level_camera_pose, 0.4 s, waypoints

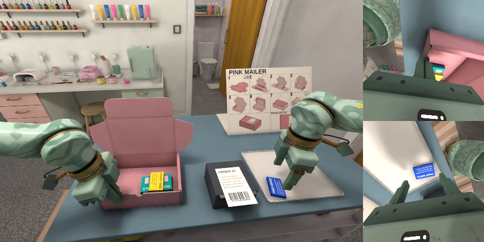R 300 385 297, 0 100 0, -22 0 -98, 78. L -172 404 232, 27 96 2, -6 0 100, 2. Base. Head 0 35. Camera 1311, 0 56 83, 100 0 0
R575596324500600500478500402078 L457601308527596502494500600002 B500500500 E500500

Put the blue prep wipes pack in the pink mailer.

R575597325500600500525499403072 L457601308527596502494500600000
